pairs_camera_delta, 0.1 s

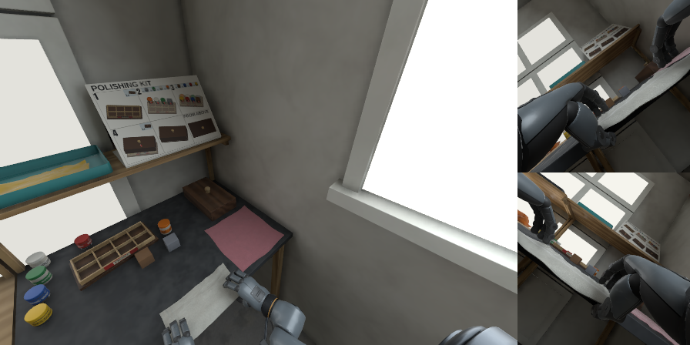R -93 416 688, -63 32 71, -53 -84 -9, 42, tips 17 17 124, 26 75 125, 6 76 125, -15 76 121. L -226 485 581, -45 22 86, 37 93 -5, 43, tips 17 -17 123, 26 -76 124, 6 -77 124, -15 -76 121. Base. Head -25 32. Camera 721, 0 -85 -53

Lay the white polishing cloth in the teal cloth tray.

R: position x=+1 y=-2 z=-2 grip=-8 thumb thumb_x=+0 thumb_y=+4 thumb_z=+0 index index_x=-1 index_y=-6 index_z=+0 middle middle_x=+0 middle_y=-5 middle_z=+0 ring ring_x=+0 ring_y=-5 ring_z=+0 | L: position x=+1 y=-2 z=-2 grip=-6 thumb thumb_x=+0 thumb_y=-2 thumb_z=+0 index index_x=+0 index_y=+4 index_z=+0 middle middle_x=+0 middle_y=+4 middle_z=+0 ring ring_x=+0 ring_y=+5 ring_z=+0 | base forward=+0 left=+0 turn_left=+0.0
